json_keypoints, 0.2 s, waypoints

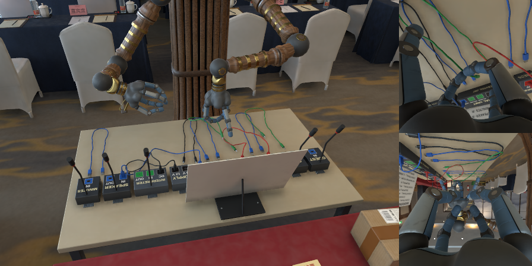R 530 -307 223, 0 88 -48, -71 34 62, 37, tips 0 -29 179, 29 0 178, 0 28 178, -29 0 179. L 576 -50 116, 1 0 -100, -31 95 -1, 0, tips 0 6 163, 120 0 174, 0 -10 163, -121 0 175. Base. Camera 1771 -372 965, -79 16 -60, 19 98 0
{"right": {"points": [529.5, -412.1, 281.1, 550.1, -316.7, 205.6, 509.6, -297.0, 241.3], "thumb": [0.0, -28.6, 179.0], "index": [28.6, -0.2, 178.4], "middle": [0.3, 28.5, 178.5], "ring": [-28.7, -0.2, 179.1]}, "left": {"points": [575.1, -49.1, 236.0, 572.8, -40.1, 115.9, 579.0, -59.1, 116.0], "thumb": [0.0, 6.1, 163.1], "index": [120.2, 0.0, 174.5], "middle": [0.0, -9.6, 162.7], "ring": [-120.9, 0.1, 175.2]}, "base": [0.0, 0.0, 0.000]}

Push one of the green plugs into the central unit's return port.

{"right": {"points": [529.6, -411.9, 281.0, 550.2, -316.5, 205.5, 509.8, -296.9, 241.0], "index": [28.7, -0.3, 178.4], "middle": [0.4, 28.5, 178.4], "ring": [-29.0, -0.2, 179.2]}, "left": {"points": [547.4, -53.2, 238.3, 544.9, -43.0, 118.4, 550.2, -62.3, 118.3], "thumb": [0.0, -6.0, 152.3], "index": [115.2, 0.0, 177.5], "middle": [0.3, 9.7, 146.4], "ring": [-119.2, 0.0, 176.0]}, "base": [0.0, 0.1, 0.000]}
